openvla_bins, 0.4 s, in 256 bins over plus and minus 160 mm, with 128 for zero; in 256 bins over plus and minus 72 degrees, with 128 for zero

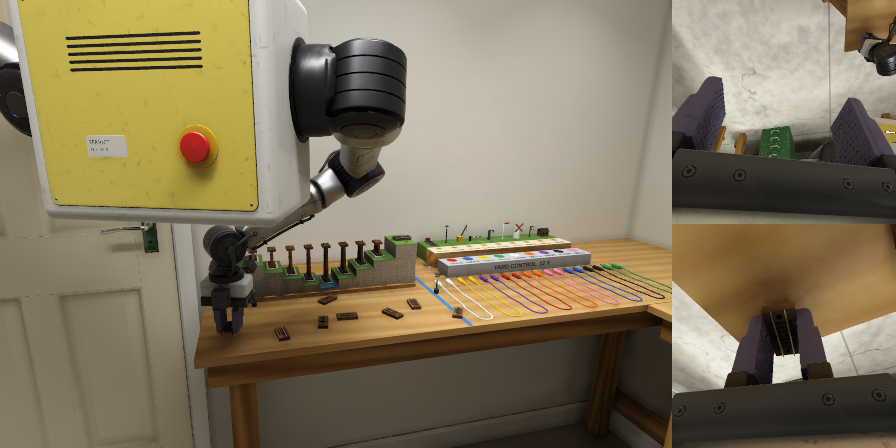R -224 210 841, 0 97 23, 100 2 -8, 23. L -556 -365 844, 0 97 24, 99 4 -16, 94. Base. Camera 444, 0 -97 -24

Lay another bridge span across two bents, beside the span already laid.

136 69 190 128 175 139 1 128 128 128 128 128 128 255 128 128 128
